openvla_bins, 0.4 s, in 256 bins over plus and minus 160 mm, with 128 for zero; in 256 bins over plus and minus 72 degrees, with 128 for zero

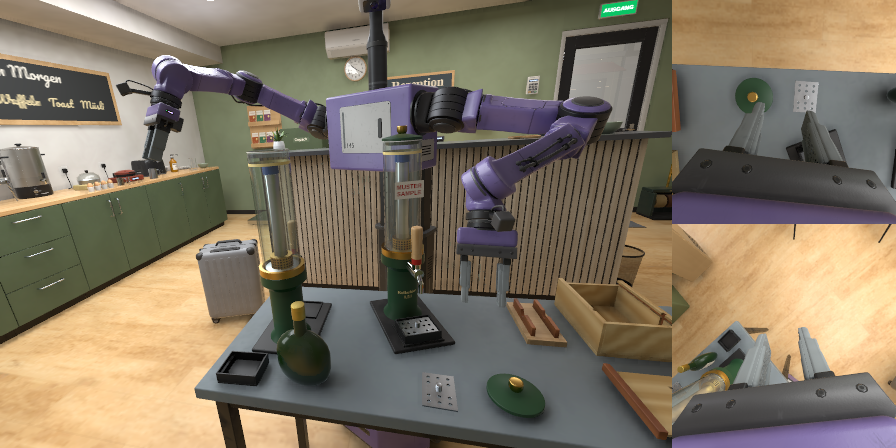R -459 -171 759, -22 97 -3, -73 -14 67, 36. L 264 132 546, -7 100 -5, -93 -5 36, 48. Base. Camera 498, -7 -95 -29

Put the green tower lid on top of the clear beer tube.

128 128 128 128 128 128 99 162 172 126 122 95 118 130 128 128 128
